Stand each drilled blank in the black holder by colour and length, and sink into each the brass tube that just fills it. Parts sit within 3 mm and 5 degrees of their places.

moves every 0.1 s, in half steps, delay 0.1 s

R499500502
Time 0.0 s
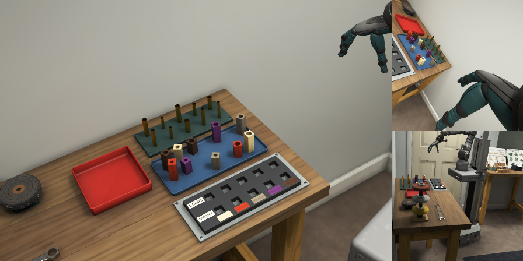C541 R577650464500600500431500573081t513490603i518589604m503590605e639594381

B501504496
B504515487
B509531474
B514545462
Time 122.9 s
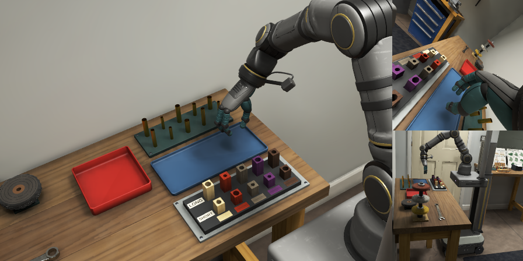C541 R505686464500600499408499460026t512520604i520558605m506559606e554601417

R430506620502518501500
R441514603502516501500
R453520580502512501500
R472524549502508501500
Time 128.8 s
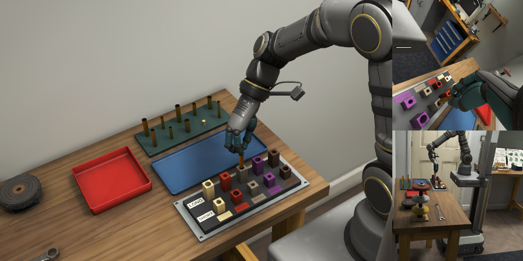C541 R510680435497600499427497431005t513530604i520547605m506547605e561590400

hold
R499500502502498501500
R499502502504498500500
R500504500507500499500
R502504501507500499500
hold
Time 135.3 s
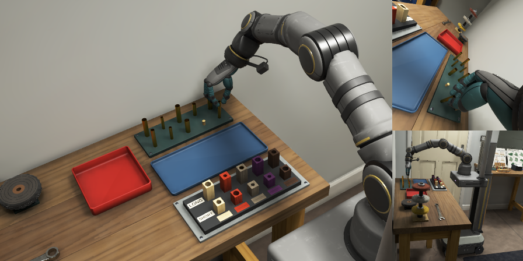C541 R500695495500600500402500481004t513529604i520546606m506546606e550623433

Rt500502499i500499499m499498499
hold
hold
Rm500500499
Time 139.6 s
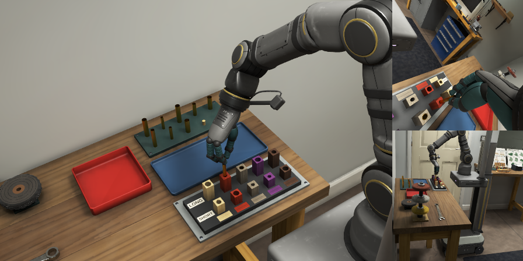C541 R500682430500600502427502431002t513530604i520545605m505544605e557591399

R501510503
R501508503
R500506500
R500502500
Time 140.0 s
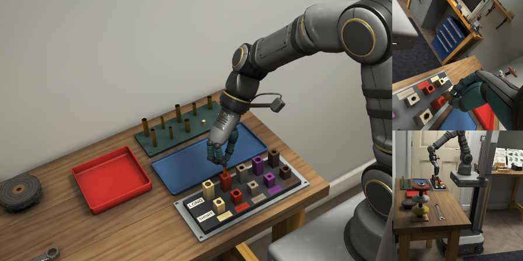C541 R500684430500600502427502431002t513530604i520545605m505544605e557591400

hold
hold
R502506501
R502512501
R502522501
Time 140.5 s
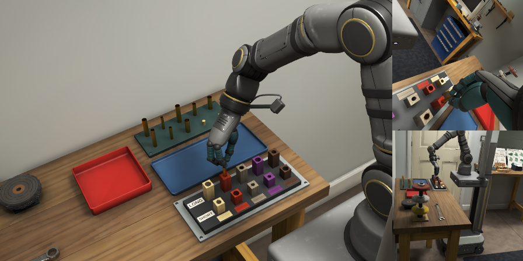C541 R500684430500600502427502431002t513530604i520545605m505544605e557591400

R499530502
R499534502
R502534501
R502524501
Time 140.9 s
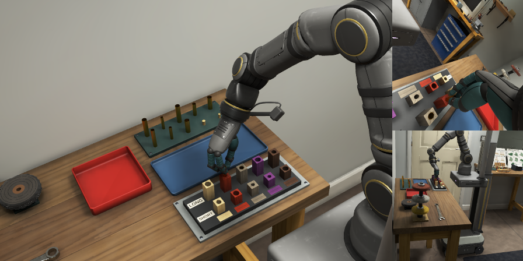C541 R500690430500600502427502431002t513530604i520545605m505544605e555592402

R502518501
hold
hold
hold
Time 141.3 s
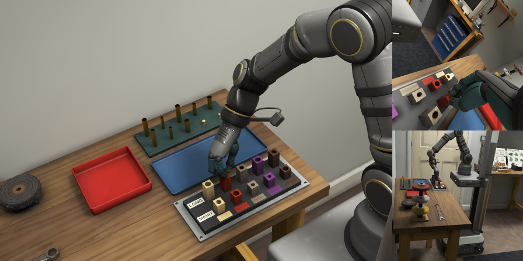C541 R500693430500600502427502431002t513530604i520545605m505544605e554593404

R500498500t501501500
R500496500
Rt500499500i500501500m500501500
R501492503t500499500i500502500m500502500
R500482504t500498500i500503500m500503500
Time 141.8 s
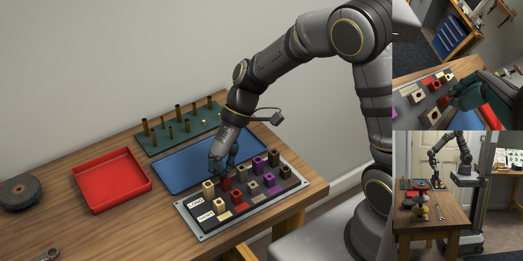C541 R500692430500600502427502431003t513529604i520545605m505545605e554593404

R497470514500502500500t500497500i500503500m500503500
R485464542498512499500t500494500i500508500m500508500
R471466577498522499500t500489500i500512500m500513500
R457478612498534499500t500492500i500511500
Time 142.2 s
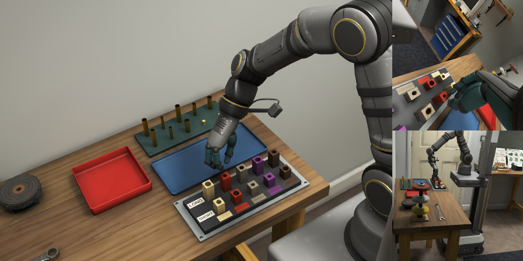C541 R499687434501600502425502434013t513525604i520551605m505550605e555593403

R449490632499540502500
R445502642499544502500
R444510644499544502500
R446518640499544502500
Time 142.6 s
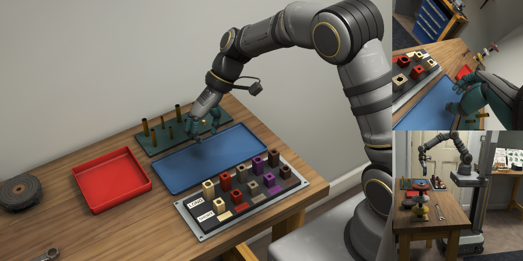C541 R489686456501600500411501454028t513519604i520560605m505560605e550600413

R448524630501542503500
R456530609501536503500
R466534585502528501500
R481532553
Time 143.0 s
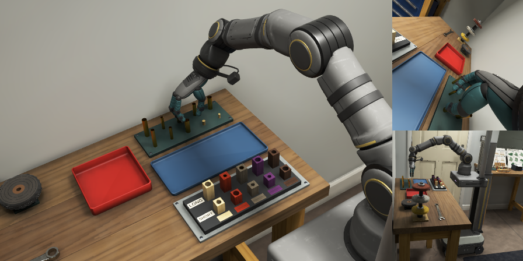C541 R481690478500600499403500476029t513519604i520560605m505560605e544613424

R491528527502508501500
R499518508
R499510502
hold
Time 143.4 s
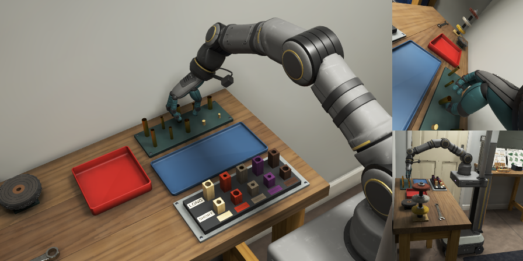C541 R479695483500600500402500481029t513519604i520560605m505560605e542621428

hold
hold
R500508500t500503500i500498500m500498500e493504497
R500518500t500505500i500496500m500496500
R500524500i500496500m500496500
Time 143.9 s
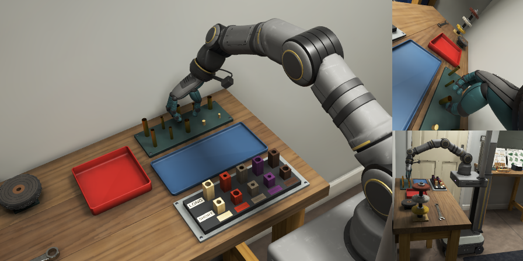C541 R479695483500600500402500481028t513519604i520560605m505560605e541621428

R502522501t500504500i500496500m500496500
R502514501t500504500i500495500m500496500
Rm500496500
Rt500503500i500495500m500495500
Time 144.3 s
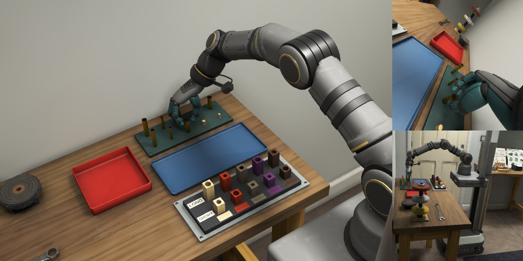C541 R479699483500600500402500481018t513524604i520555605m505555605e540623429

Rt500504500i500495500m500495500
Ri500495500m500495500
Rt500504500i500495500m500495500
Rt499499500i499495500m500497500
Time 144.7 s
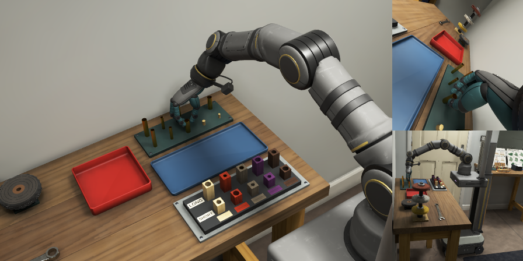C541 R479699483500600500402500481008t513528605i521549605m505549605e540623429

Rt500503499i499499499m500499499
Rt500505499i499499499
R502498501
R502482501
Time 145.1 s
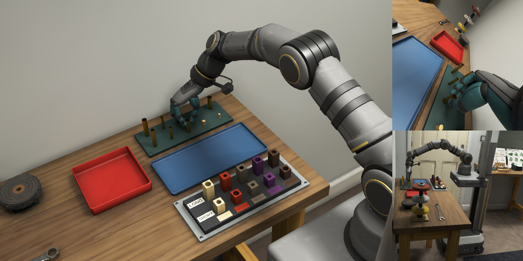C541 R479699483500600500402500481008t513528605i520548605m505548605e540623429

R503462497500498500500t500504499
R512440477500492500500m500498499
R524428447500482500500
R539430408500470500500
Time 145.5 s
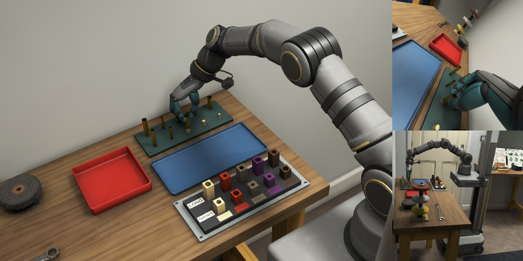C541 R479694482500600500402500480007t513529605i520548605m505549605e541620427

R552440381500460500500
R561454361499452502500
R565464356499450502500
R564472351500448500500
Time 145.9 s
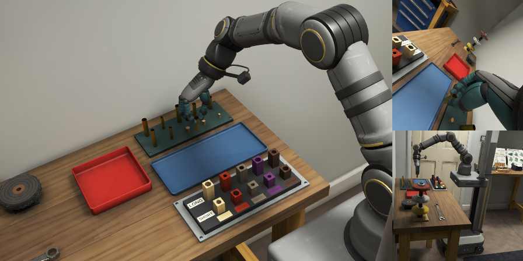C541 R487683464499600501408500460007t513529605i520548605m506549605e548603417

R564480351500448500500
R563492355500448500500
R560506362498452499500
R550526387498460499500
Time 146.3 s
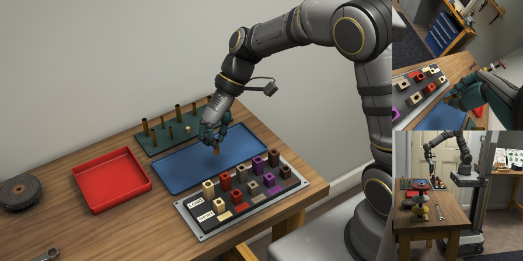C541 R498679438498600502425500434007t513529605i520548605m506549605e557592403

R538542416498470499500
R521544453498482499500
R511536478
R502522494
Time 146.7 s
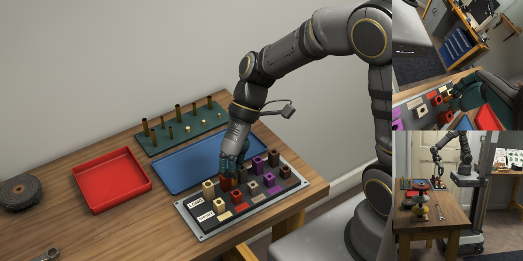C541 R506685421498600501440500420007t513529605i520548605m506549605e559590397

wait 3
R502500501
hold
hold
R499500502
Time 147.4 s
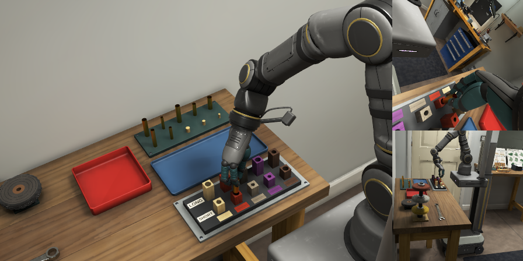C541 R506688420498600501440500420007t513529605i520548605m506549605e559590398

hold
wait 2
R499502502500500496500
R499504502499500491500
hold
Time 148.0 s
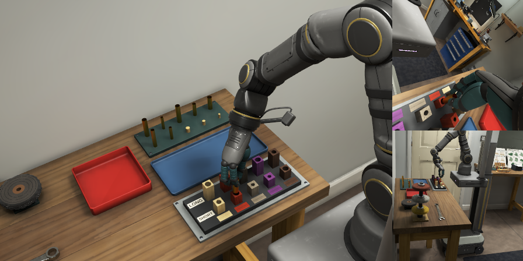C541 R506688420499600501440500420007t513529605i520548605m506549605e558590398

R500502500
R500502500
hold
hold
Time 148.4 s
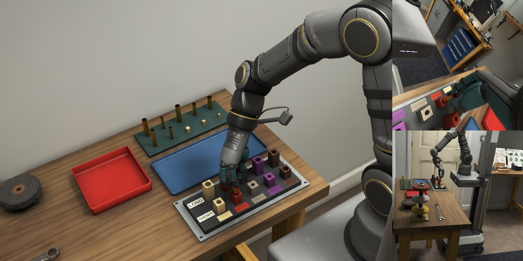C541 R506689420502600501440502420007t513529605i520548605m506549605e557591399

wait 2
R502502501
R502504501
R502508501
R501508503
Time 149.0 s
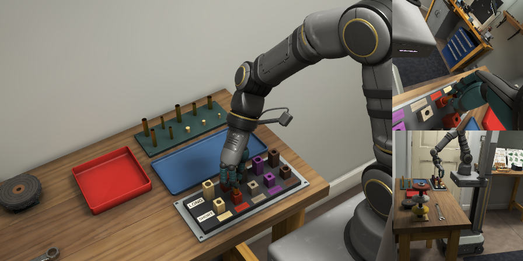C541 R506690420502600501441502420007t513529605i520548605m506549605e557591399

R501510503
R501508503
R500506500
hold
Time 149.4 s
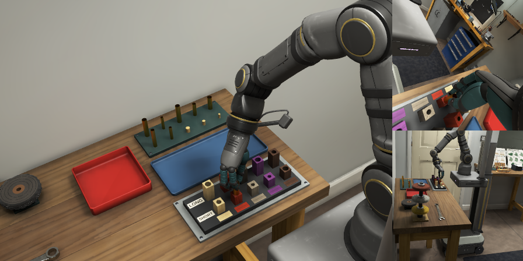C541 R506691420502600500441502420007t513529605i520548605m506549605e557591401

hold
hold
R502504501
R502512501
R502520501
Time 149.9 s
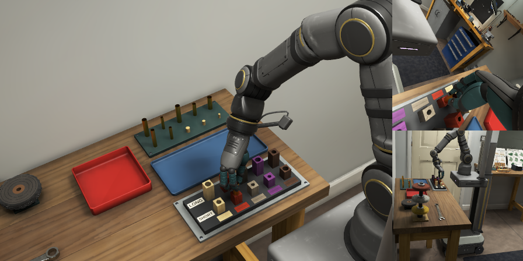C541 R506692420502600501441502420007t513529605i520548605m506549605e557591401

R501522503
R499520502e486506507
R499514502
R500508500
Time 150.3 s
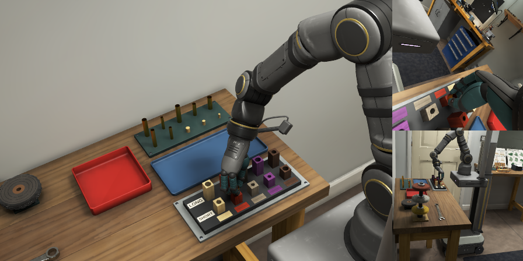C541 R506695420502600500440502420007t513529605i520548605m506549605e555593403

hold
hold
hold
Rt501502499i500499500m500499500
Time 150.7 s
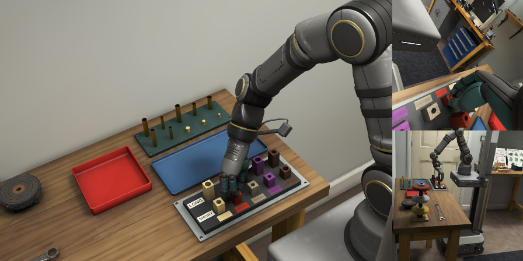C541 R506697420502600501441502420007t513529605i520548605m506549605e554593403

R502496501t499500500i500499500m500499500
Rt500499500i500501500m500501500
R501492503t500498500i500502500m500502500
R499484504t500498500i500503500m500503500
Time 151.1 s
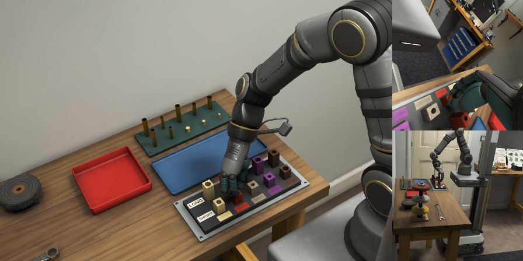C541 R506696420502600501441502420010t513527605i520549606m506550605e554593403

R492470510500504500500t500497500i500503500m500503500
R473462530500512500500t500493500i500509500m500508500
R449458557500524500500
R423464583499534502500
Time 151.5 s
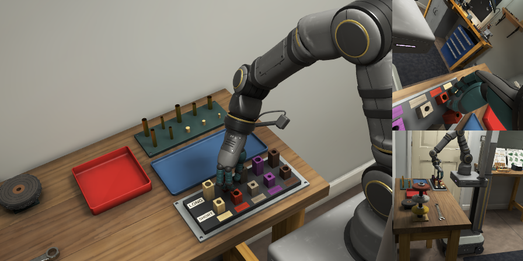C541 R503691423502600501437502422019t513523605i520555606m506555605e555592401

R408470601499542502500
R400478608499546502500
R399484612501548503500
R396492613501548503500
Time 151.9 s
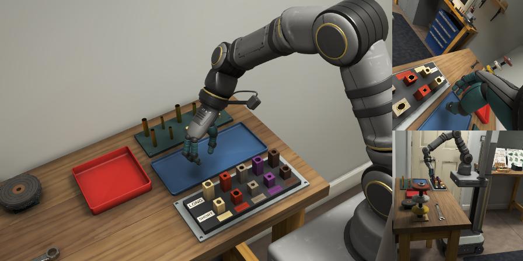C541 R487686440502600499420501440026t513520605i520559606m506558605e550597408

R396496613503548503500
R400502608501548503500
R407506603501546503500
R420514586501538503500
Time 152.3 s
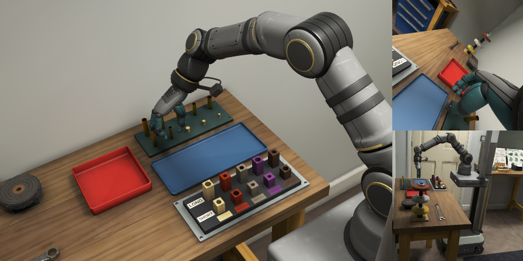C541 R469685460501600499406501466026t513520605i520559606m506559605e541607416

R437520570503530503500
R461524543503518503500
R482524523
R494518509
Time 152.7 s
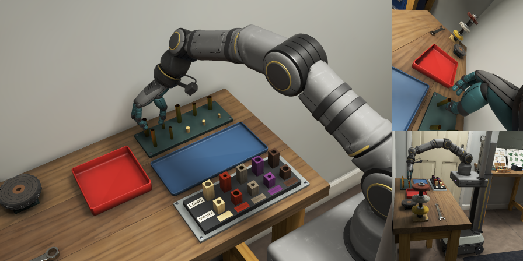C541 R458689471500600499402500482026t513520605i520559606m506559605e533620422

R499510502
hold
hold
hold
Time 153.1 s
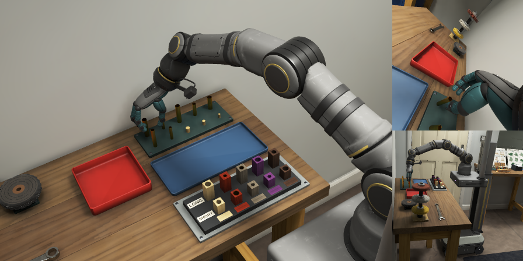C541 R458691471500600500402500482026t513520605i520559606m506559605e533622423

R502508501t500504500i500496500m500497500
R501518503t500506500i500494500m500495500
R503524503t500506500i500494500m500495500
R501522503500502500500t500505500i500493500m500495500
R502514501t500505500i500494500m500495500
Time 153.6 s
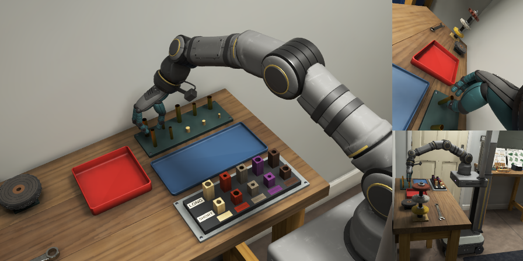C541 R458694472500600500402500482016t513525605i520554606m506554605e533623423

Rt500505500i500493500m500495500
Rt500505500i500493500m500495500
Rt500505500i500493500m500495500
Rt500501500m500494500
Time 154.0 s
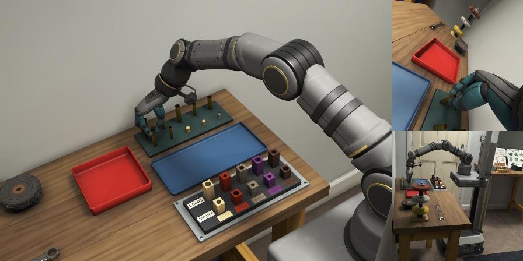C541 R458695471500600500401500483006t513530605i521547606m506549605e532624423

Rt500504499i499497499m500498499
R502500501t500504498
Ri499501499
hold
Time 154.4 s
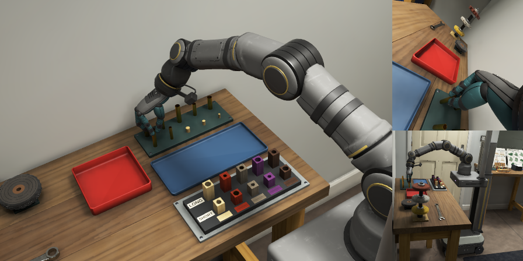C541 R458695471500600500401500483003t512529605i520542606m506547606e532624423

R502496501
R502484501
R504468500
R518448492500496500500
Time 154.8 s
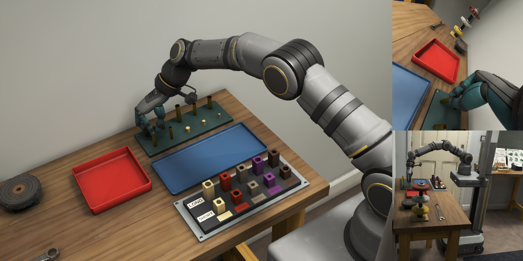C541 R458695472500600500401500483003t512529605i519542606m506548605e533623423

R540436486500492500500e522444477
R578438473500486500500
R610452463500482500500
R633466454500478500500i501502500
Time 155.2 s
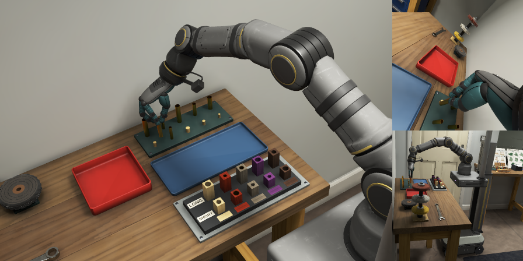C541 R464685469500600500402500479002t513530604i519541605m506549606e536614420

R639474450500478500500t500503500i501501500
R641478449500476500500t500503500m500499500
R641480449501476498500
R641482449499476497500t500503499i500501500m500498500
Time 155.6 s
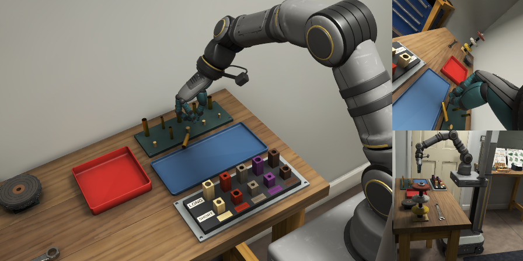C541 R487680461499600501406499467000t512532604i519540605m506546605e550600413

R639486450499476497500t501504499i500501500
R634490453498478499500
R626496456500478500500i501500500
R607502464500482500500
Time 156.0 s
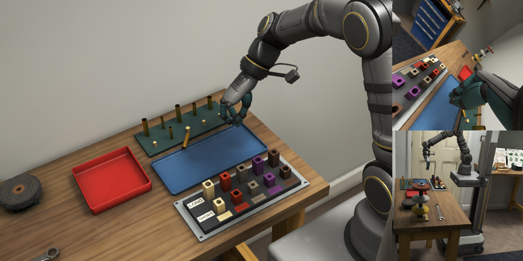C541 R512677452499600502411500454000t512533604i519540605m506545605e561592404

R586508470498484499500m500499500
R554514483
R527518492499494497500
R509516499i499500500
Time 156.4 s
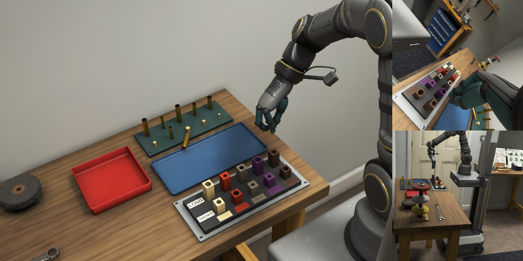C541 R528678446498600501416499445000t512534604i520540605m506544605e565589399

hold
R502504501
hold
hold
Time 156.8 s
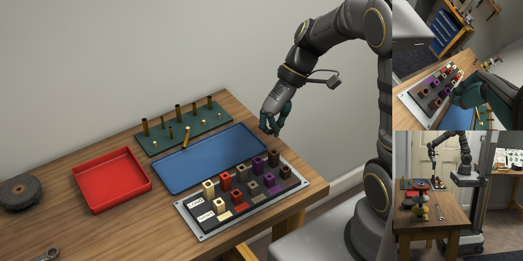C541 R529680446499600502417500445000t512534604i519541605m506544605e565589400

hold
hold
R499500502
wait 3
Ri501500500
Rt500498501i501507502m499498497
Rt500484503i501521504m498491487
Rt500474503i498536502m499489471
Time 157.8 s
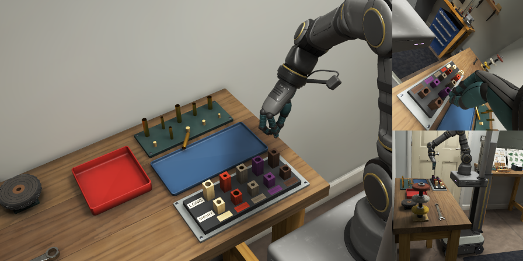C541 R529680446499600502417500445000t512533605i520543606m505543603e565590400

Rt501466500i495537499m499494464
Rt501470497i495527497m501501471
Rt500478496i495517496m501503487
Ri496509497m501501497
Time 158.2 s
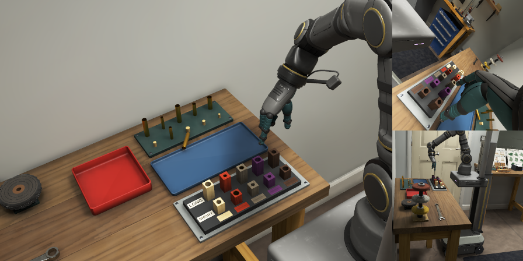C541 R529680446499600502417500445047t513499606i516582606m504535565e565590400

Rm501501498
Rt500501500i498500500
R495500502500502500500t500509501i499493501
R484500507499508502500t500514501i500489501
R464504515501516503500t500513500i500488500
